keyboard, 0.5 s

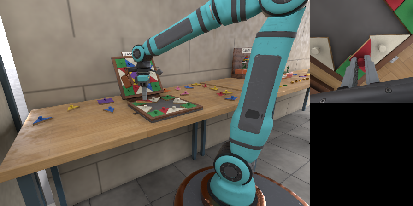R -62 223 833, -1 100 0, -8 0 -100, 15. Camera 286, -1 29 96, 100 4 0

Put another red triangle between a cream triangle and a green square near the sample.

> a1 f6 s1 x3
